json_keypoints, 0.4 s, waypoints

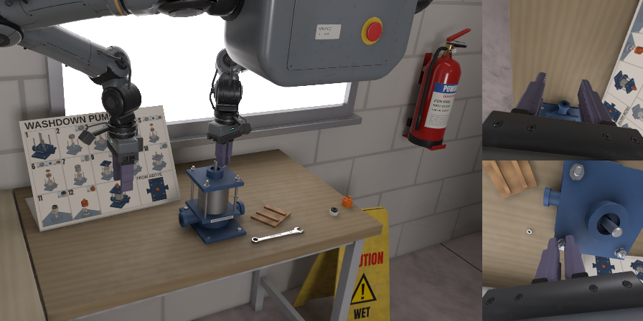R 398 -49 955, 0 0 -100, -35 94 -1, 12. L 312 269 988, 0 0 -100, 100 0 0, 50. Base. Camera -747 577 1570, 78 -47 -42, -48 -87 9
{"right": {"points": [397.3, -48.6, 1074.6, 403.2, -64.3, 954.7, 392.0, -34.1, 954.5]}, "left": {"points": [312.5, 269.2, 1107.6, 347.4, 269.1, 987.6, 277.6, 269.3, 987.6]}, "base": [0.0, 0.0, 0.000]}

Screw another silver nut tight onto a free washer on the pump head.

{"right": {"points": [397.5, -47.9, 1074.7, 406.1, -70.5, 954.8, 389.6, -26.3, 954.6]}, "left": {"points": [312.4, 269.4, 1107.7, 347.5, 269.1, 987.7, 277.6, 269.5, 987.6]}, "base": [0.1, -0.1, 0.000]}
